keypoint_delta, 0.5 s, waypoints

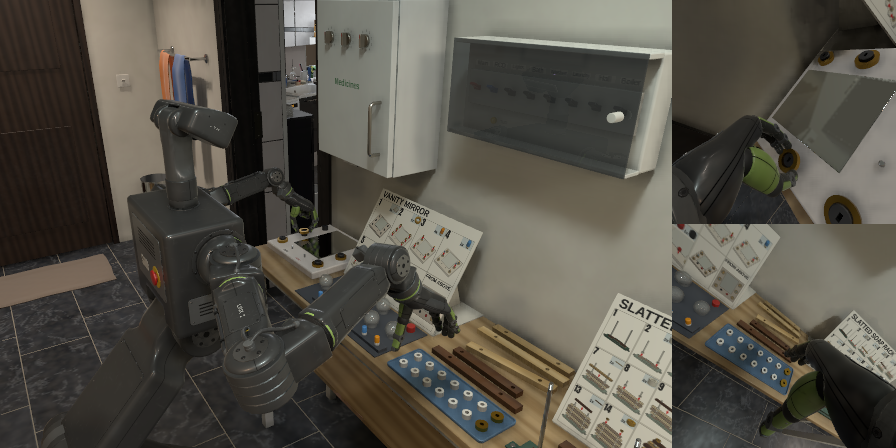R 165 623 923, -1 100 0, 84 1 55, 96, tips 15 -12 123, 21 106 124, 4 106 125, -13 107 122, -28 104 102. L -115 777 1829, 0 100 0, -98 0 -21, 31, tips 15 -23 124, 24 -68 125, 6 -69 125, -10 -43 56, -22 -42 51. Base. Camera 831, 0 38 92, 100 0 0

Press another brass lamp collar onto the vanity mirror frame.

R500500500500500500500500500t500500500 L500514500515500503486500497t501492498i499504499m500504498r500500500l500500500 B500500500
